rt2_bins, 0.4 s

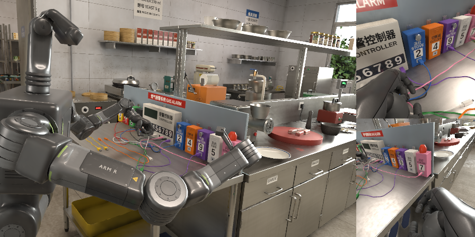R 576 12 133, -48 47 -74, 71 71 -1, 10, tips 18 29 106, 17 65 108, 7 43 74, -10 40 66, -21 40 59. L 422 638 84, 12 -48 -87, -97 -23 0, 10, tips 17 -29 107, 17 -65 108, 6 -44 75, -10 -40 66, -22 -39 60. Base. Camera 220 -849 526, 24 95 -21, 97 -23 6

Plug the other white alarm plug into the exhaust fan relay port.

0 128 127 128 129 128 128 228 128 128 128 128 128 128 128 128 128 128 128 128 128 128 128 128 127 128 128 128 128 228 128 128 128 128 128 128 128 128 128 128 128 128 128 128 128 129 58 128
